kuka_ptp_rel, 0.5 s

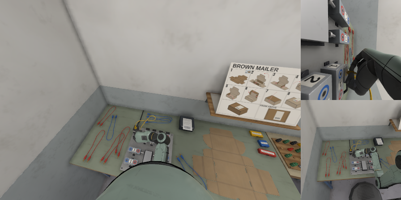R joints 7 -6 104 60 -82 -136, 510 147 70, 68 34 -65, -39 92 8, 0, tips 21 42 128, 26 67 132, 8 54 76, -13 51 68. Torso joints 771. Base. Head 7 46. Camera 110 9 893, 69 8 -72, 11 -99 0

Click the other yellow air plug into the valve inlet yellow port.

PTP_REL {A1 -0.36, A2 0.83, A3 3.05, A4 -0.52, A5 -1.65, A6 3.55}
GRIP(8.9)
SET_thumb({thumb_x 0.0, thumb_y -8.7, thumb_z 0.8})
SET_index({index_x -1.3, index_y 9.2, index_z 0.3})
SET_middle({middle_x 0.0, middle_y 0.3, middle_z 2.2})
SET_ring({ring_x 0.0, ring_y -1.2, ring_z 2.0})
